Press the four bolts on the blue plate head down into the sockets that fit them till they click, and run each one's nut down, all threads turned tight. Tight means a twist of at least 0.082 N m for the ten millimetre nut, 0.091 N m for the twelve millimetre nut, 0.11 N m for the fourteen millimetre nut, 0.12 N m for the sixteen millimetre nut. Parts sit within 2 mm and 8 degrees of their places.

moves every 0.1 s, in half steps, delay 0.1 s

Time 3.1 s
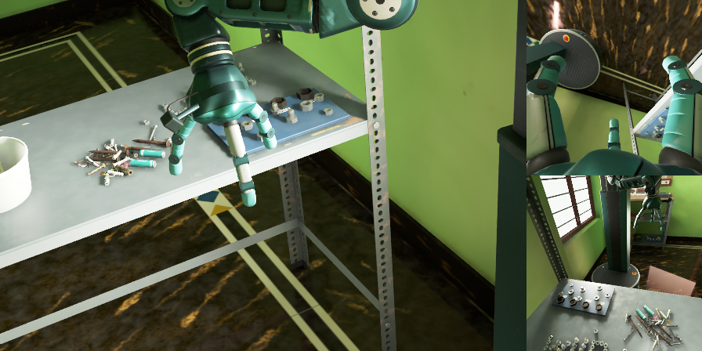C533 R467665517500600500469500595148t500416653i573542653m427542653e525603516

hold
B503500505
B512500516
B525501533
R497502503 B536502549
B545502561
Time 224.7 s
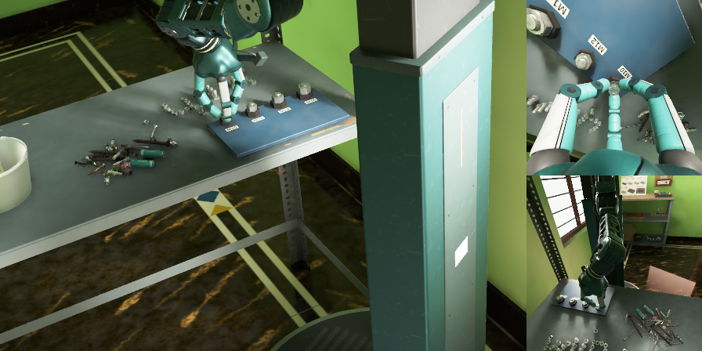C533 R454706637499600501413500450015t500484652i514508652m486508652e481626585

R500498500498616499500t500509496
R499498502498616499500
R500498500500616500500
R500498500500616500500
R502498501500616500500
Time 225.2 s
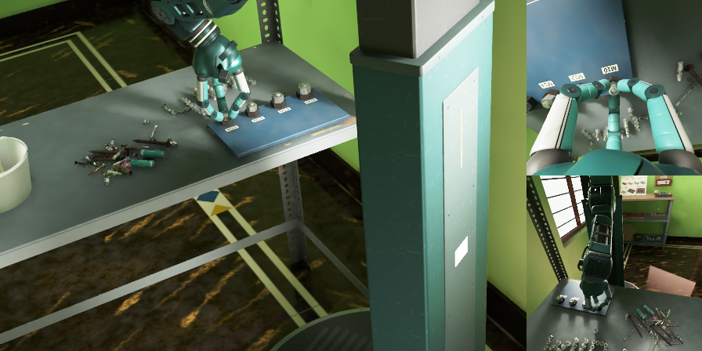C533 R454706637500600501413499550013t500485652i512507651m487508652e475619599

R502498501498616499500
R500498500500616500500
R500498500500616500500
R502498501499616502500
R502498501499616502500
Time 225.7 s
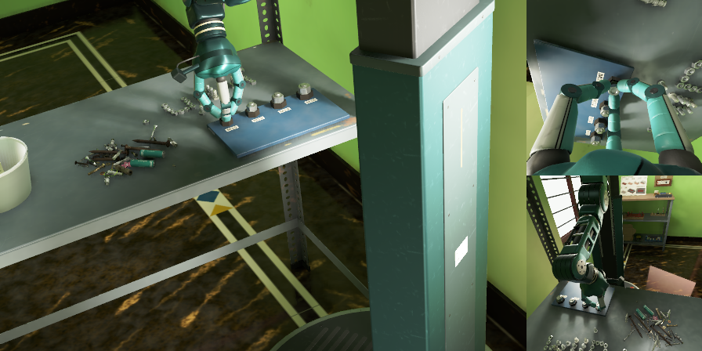C533 R454706637501600500500500600013t500485652i513507651m487508652e482620601

R500500500502616501500
R500500500502616501500
R500498500502616501500
R501498498500616500500
R501500498500616500500
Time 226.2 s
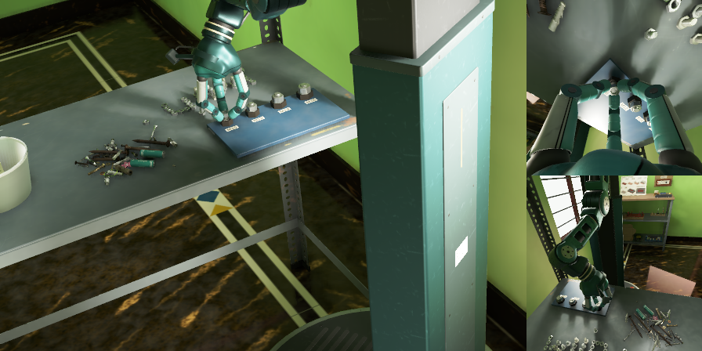C533 R454706637501600500586500551013t500485652i513507651m487507652e492627586

R501500498502616501500
R501498498502612501500
R501498498502606501500
R501500498502596499500t500504498i494497497m505497497
R501500498502588499500t500501500i499500500m501500500
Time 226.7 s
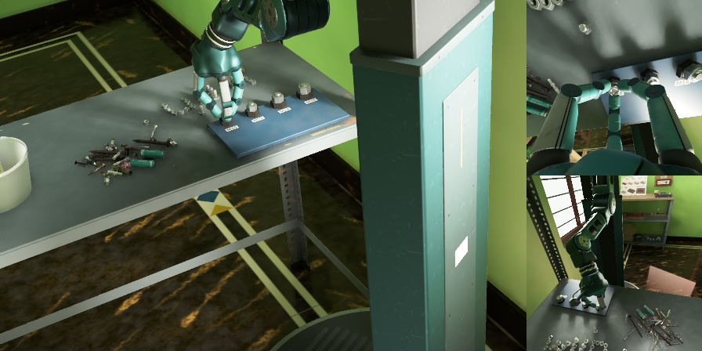C533 R454706637500600499589500455013t500485652i513507652m487507651e497630571

R500498500502566501500t500499500i501500500m499501500
R500498500502534501500t500499500i501501500m499501500
R500500500t500498499i501501499m498501499
R500502500501500498500t500497499i502501499m498501499
Rt500497500i503502500m497502500
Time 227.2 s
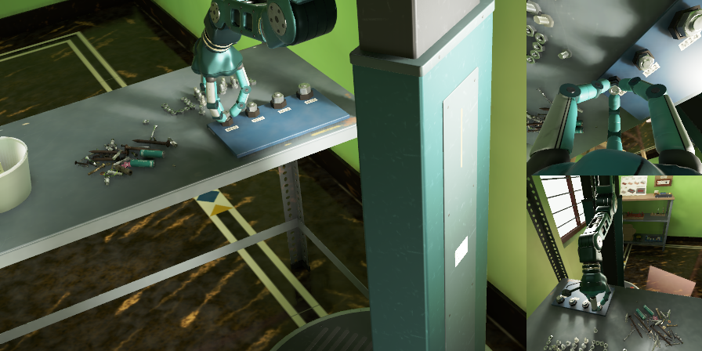C533 R454706637499600500566501425018t500483652i515509652m485509652e498630569

Ri502501500
R501500498500486500500t500498501i502501501
R502500499498460499500i502501501m498501501
R502500499499432498500t500498501
R499500502500412500500
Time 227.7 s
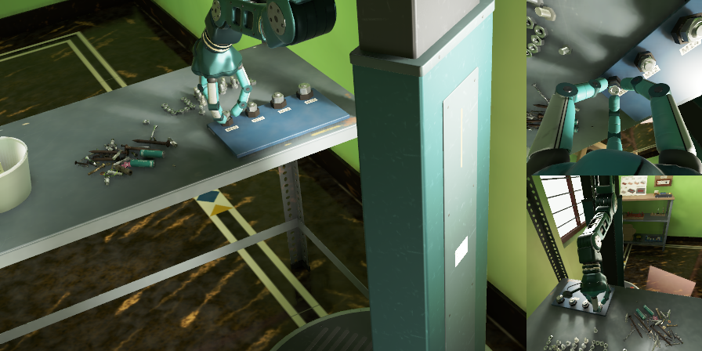C533 R455706637500600499579499438025t500479652i518510652m482510652e497630571

R499500502501400502500
R499498502501392502500
R499498502500386500500
R499500504500384500500
R499500502500384500500
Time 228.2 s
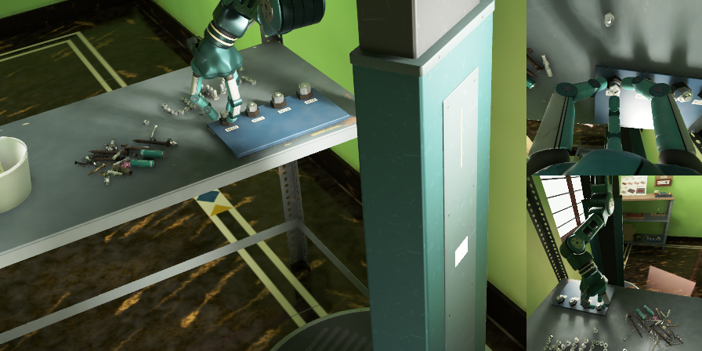C533 R454706637500600500596500527027t500478653i518511653m481511652e492627585

R500500500500384500500
R500500500499384498500
R500498500499384498500
R498498499498384499500
R498500499500384500500
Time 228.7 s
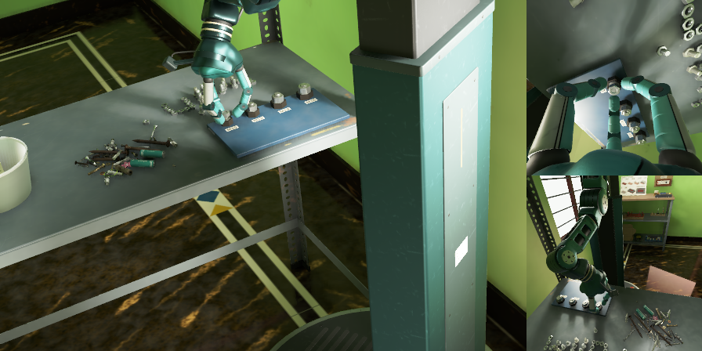C533 R454706637500600500526500597027t500478653i519511653m481511652e483621600

R500500500500384500500
R500500500500384500500
R498498499500384500500
R498500499501384498500
R500500500501384498500
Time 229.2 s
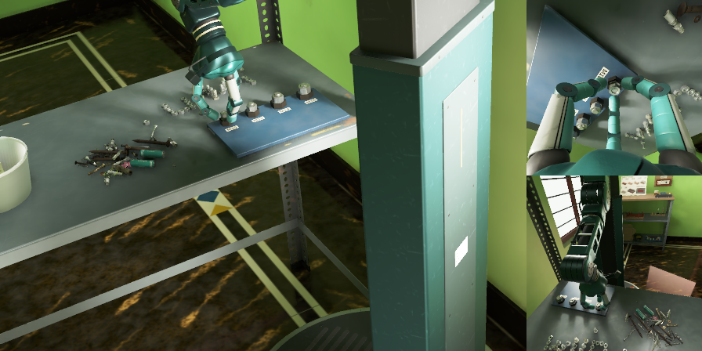C533 R454706637499600500430499571027t500478653i519511653m481511652e475619600

R500500500501384498500
R500500500500384500500
R501500498500384500500
R501500498500384500500
R501500498502384501500
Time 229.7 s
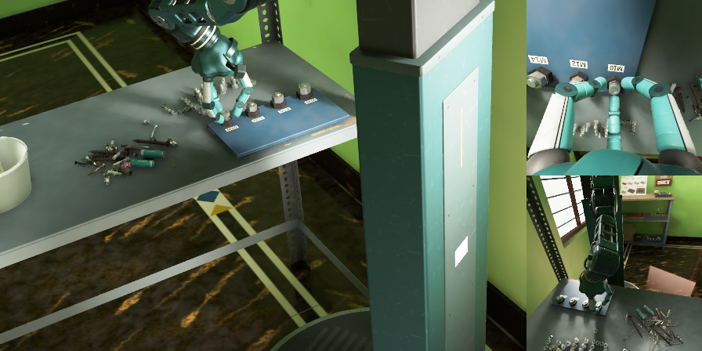C533 R454706637500600500403500475027t500478653i519511653m481511652e480625586

R501500498502384501500
R501500498500384500500
R502500499500388500500t500504500i497498500m503498500
R502500501502404501500t500506500i496497500m504498500
R500500500502434501500m504498500
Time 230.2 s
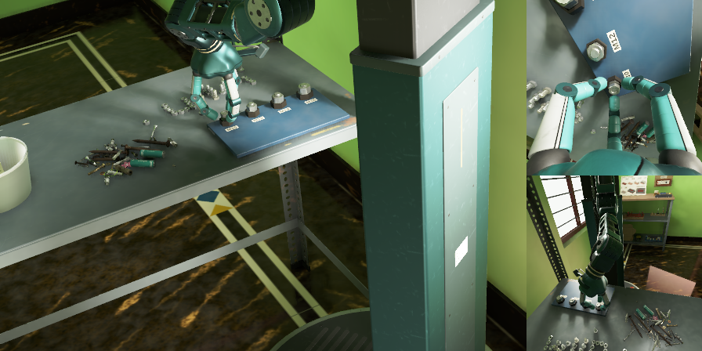C533 R454706637500600499471499404024t500480653i518510653m482510652e493629573

R500500500502500501500t500504500i496498500m504497500
R501502498500564500500t500503498i496498498m504498498
R498502499500602500500t500507497i492495496m508495496
R499500502500612500500t500510495i488493494m511493494
R499500502500616500500i489494494m511494494
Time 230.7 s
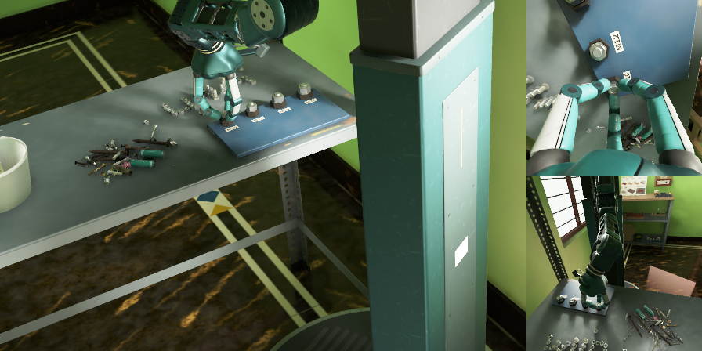C533 R454706637500600500442500418014t500484652i513507652m487508652e487628579

R500500500500616500500
R500498500498616499500t500509496
R499498502498618499500
R499498502498618499500
R500498500500616500500
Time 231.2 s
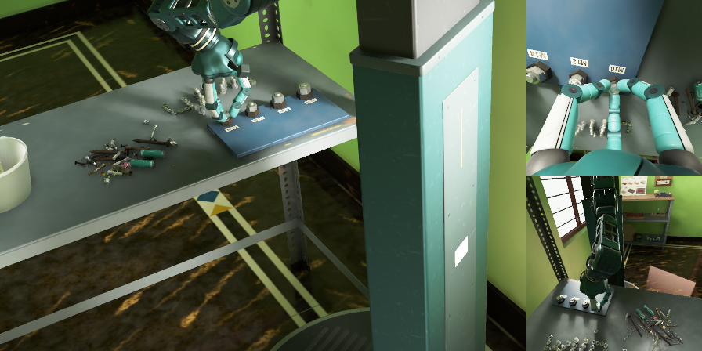C533 R454706637500600500400500509013t500485652i512507652m487507651e476622594

R500498500500614500500
R502498501500616500500
R502498501500616500500
R502500501499616502500
R502500501499616502500
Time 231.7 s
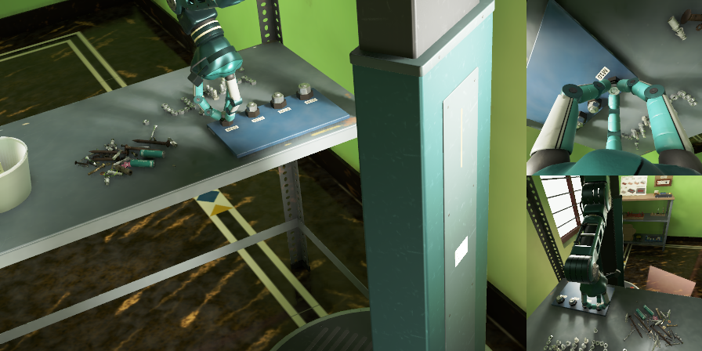C533 R454706637500600501457500590013t500485652i512507652m487507651e478619603

R502498501500616500500
R502500501500616500500
R500500500502616501500
R500500500502618501500
R502500501502618501500
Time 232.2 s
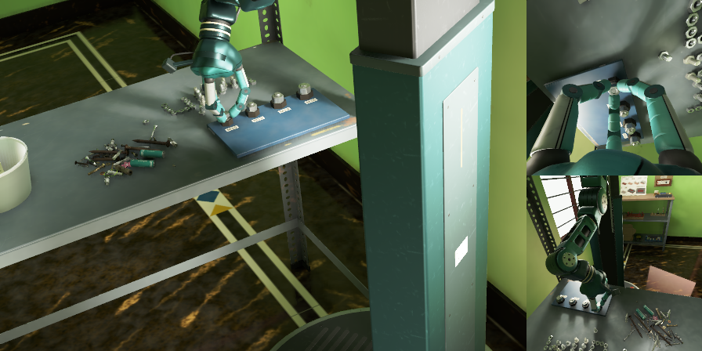C533 R454707637501600500556500583013t500485652i512507652m487507651e488624594

R502500499502616501500
R501500498502616501500
R501500498502616501500
R501500498502616501500t500506497i493495496m507496496
R501500498504610499500t500502499i498499499m502499499
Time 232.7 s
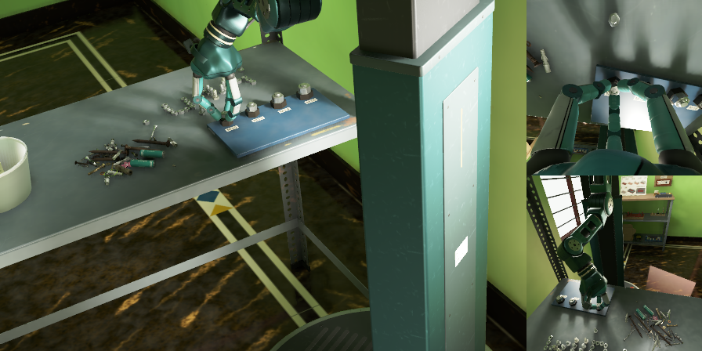C533 R454707637500600498600500493013t500485652i513507652m487507651e495629577

R501498498504584499500t500499500i501500500m499500500
R500498500504512501500t500499500i501501500m499501500
R502500501502440499500t500498500i501501500m498501500
R501500502502400499500t500498500i501501500m497502500
R499500502502388501500t500495500i503502500m496502500
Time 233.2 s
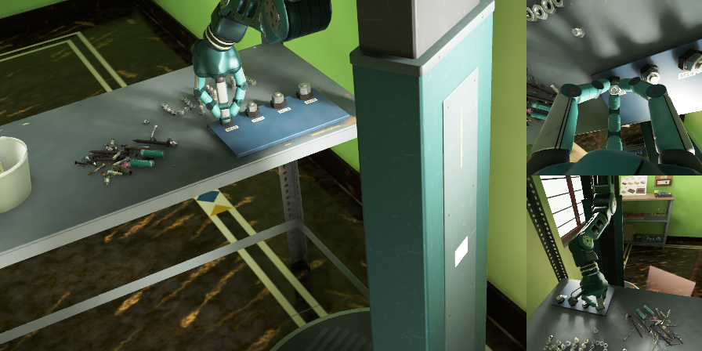C533 R454706637500600500597499478017t500483652i515508652m486508652e495629576

R499500502500384500500t500495500i504502500m496502501
R499500502500382500500
R499498502500382500500t500499500m498501501
R500498500498384499500
R500500500498384499500
